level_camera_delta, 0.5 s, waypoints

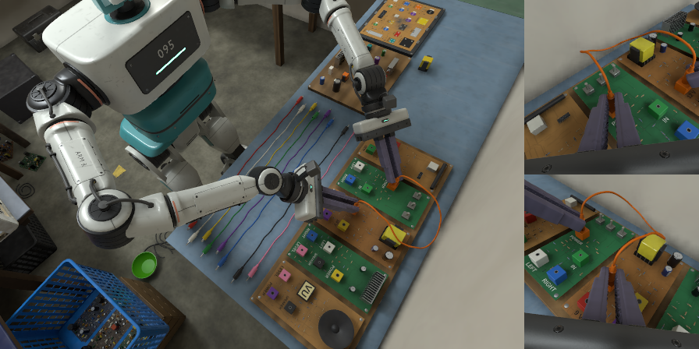R 164 688 252, 82 58 -3, -4 0 -100, 10. L 283 686 326, 25 58 -78, -95 -1 -31, 10. Base. Camera 745, -9 89 45, 100 10 0

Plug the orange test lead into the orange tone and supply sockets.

R500496500500500499515 L499497500499500499515 B500500500
